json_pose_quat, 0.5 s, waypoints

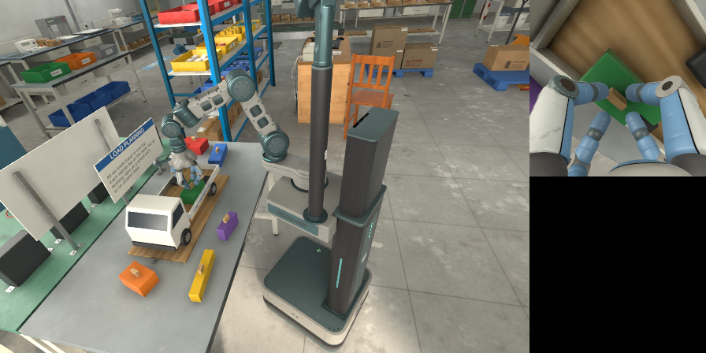R 456 312 161, 1 -1 -100, 43 -90 2, 38, tips 0 -29 157, 27 0 157, 0 28 158, -27 0 156. Base. Camera -388 789 848, 53 -59 -61, -79 -61 -8
{"arm": {"position": [0.456, 0.312, 0.161], "rotation": [0.008, 0.975, 0.222, 0.001], "gripper": 0.038, "thumb": [0.000, -0.029, 0.157], "index": [0.027, 0.000, 0.157], "middle": [0.000, 0.028, 0.158], "ring": [-0.027, 0.000, 0.156]}, "base": [0.000, 0.000, 0.000]}

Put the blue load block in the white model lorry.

{"arm": {"position": [0.510, 0.227, 0.192], "rotation": [-0.002, 0.972, 0.236, -0.002], "gripper": 0.039, "index": [0.029, 0.000, 0.157], "middle": [0.000, 0.029, 0.158], "ring": [-0.029, 0.000, 0.157]}, "base": [0.000, 0.000, -0.001]}
